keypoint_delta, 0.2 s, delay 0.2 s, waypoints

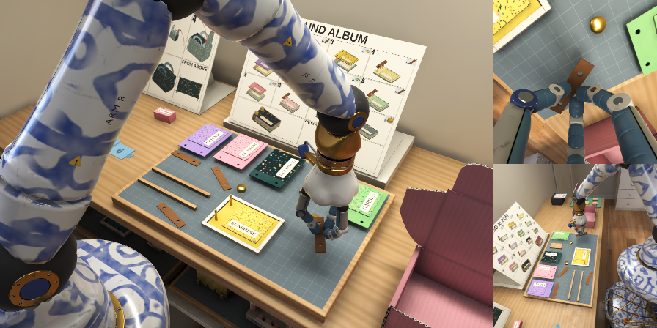R 142 569 516, 1 100 0, 99 -1 -10, 7, tips 0 -14 148, 5 7 146, -9 7 145. Base. Camera 658, 0 63 78, 100 0 0

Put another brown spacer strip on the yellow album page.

R429498538505500503491501495t500509496i495493496m504495497 B500500500
